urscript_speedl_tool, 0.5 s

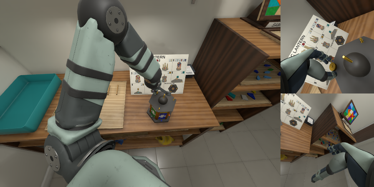R 402 262 82, 0 100 0, 55 -1 84, 81, tips 13 -10 103, 18 89 104, 3 90 105, -11 90 102. L 98 505 404, -1 100 0, -38 0 -92, 34, tips 13 -15 104, 20 -63 105, 6 -62 105, -8 -34 55. Base. Head 33 53. Camera 684, 0 80 60, 100 0 0

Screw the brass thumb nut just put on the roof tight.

speedl(in_tool([-0.001, 0.000, 0.000, 0.00, 0.00, 0.00]), a=5) # right
rq_move(0) # right
set_thumb([0.000, 0.000, 0.000]) # right
set_index([0.000, 0.000, 0.000]) # right
set_middle([0.000, 0.000, 0.000]) # right
set_ring([0.000, 0.000, 0.000]) # right
speedl(in_tool([-0.004, -0.005, -0.001, -0.03, -0.01, -1.96]), a=5) # left
rq_move(147) # left
set_thumb([0.000, 0.000, 0.000]) # left
set_index([0.000, 0.000, 0.000]) # left
set_middle([0.000, 0.000, 0.000]) # left
set_ring([0.000, 0.000, 0.000]) # left
set_base([0.000, 0.000, 0.000])
set_head([0.00, 0.00])
